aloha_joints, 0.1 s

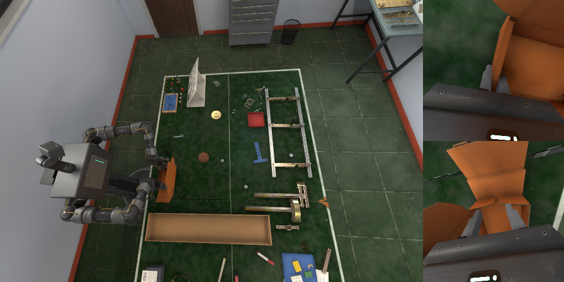R joints 90 7 -116 99 -65 -11 90, 491 -72 84, 13 -1 -99, -99 -1 -13, 53. L joints 82 17 -118 103 -60 -26 -9, 482 136 24, 21 0 -98, -4 -100 -1, 9. Torso joints 758. Base. Camera 1055 -253 1584, -10 37 -93, 99 0 -10
[1.432, 0.294, -2.065, 1.796, -1.047, -0.455, -0.149, 0.08, 1.571, 0.118, -2.025, 1.724, -1.137, -0.200, 1.579, 0.48, 0.758, 0.000, 0.000, 0.000]

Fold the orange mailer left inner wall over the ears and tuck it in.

[1.429, 0.296, -2.063, 1.794, -1.045, -0.453, -0.147, 0.00, 1.666, 0.168, -2.021, 1.877, -1.161, -0.181, 1.379, 0.46, 0.757, 0.000, 0.000, 0.000]
